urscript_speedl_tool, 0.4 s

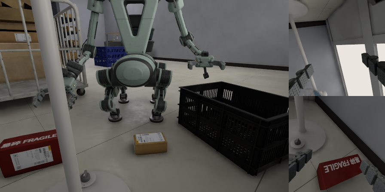R -381 246 592, -16 58 -80, -98 -16 8, 116. L 265 95 685, -25 8 -96, 97 -2 -26, 116. Camera 487, 0 31 95, 100 1 0

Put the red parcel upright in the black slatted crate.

speedl(in_tool([-0.071, 0.024, 0.065, -0.36, -0.67, 1.23]), a=5) # right
rq_move(0) # right
speedl(in_tool([0.000, 0.000, 0.000, 0.00, 0.00, 0.00]), a=5) # left
rq_move(0) # left
